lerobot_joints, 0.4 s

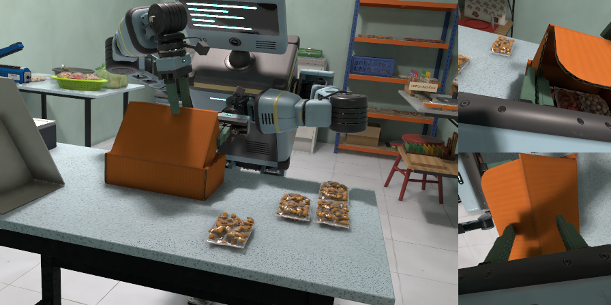R joints 146 12 -77 64 108 -105 -33, 597 -33 199, -9 18 -98, 100 4 -8, 67. L joints 133 25 -97 128 13 -102 100, 585 63 122, 97 1 -23, 2 -100 1, 2. Torso joints 173. Base. Camera 1616 370 382, -93 -25 -26, -28 96 8
{"right_j1.pos": 146.5, "right_j2.pos": 11.5, "right_j3.pos": -77.5, "right_j4.pos": 64.0, "right_j5.pos": 107.7, "right_j6.pos": -104.6, "right_j7.pos": -33.1, "right_grip.pos": 61, "left_j1.pos": 133.1, "left_j2.pos": 24.6, "left_j3.pos": -97.1, "left_j4.pos": 128.2, "left_j5.pos": 13.0, "left_j6.pos": -102.4, "left_j7.pos": 99.8, "left_grip.pos": 2, "t1.pos": 173.0, "forward.pos": 0.0, "left.pos": 0.0, "turn_left.pos": 0.0}

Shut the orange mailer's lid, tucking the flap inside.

{"right_j1.pos": 146.0, "right_j2.pos": 12.0, "right_j3.pos": -77.0, "right_j4.pos": 65.7, "right_j5.pos": 106.7, "right_j6.pos": -104.4, "right_j7.pos": -32.1, "right_grip.pos": 62, "left_j1.pos": 133.2, "left_j2.pos": 24.7, "left_j3.pos": -96.4, "left_j4.pos": 128.0, "left_j5.pos": 14.2, "left_j6.pos": -102.2, "left_j7.pos": 99.4, "left_grip.pos": 16, "t1.pos": 172.9, "forward.pos": 0.0, "left.pos": 0.0, "turn_left.pos": 0.0}
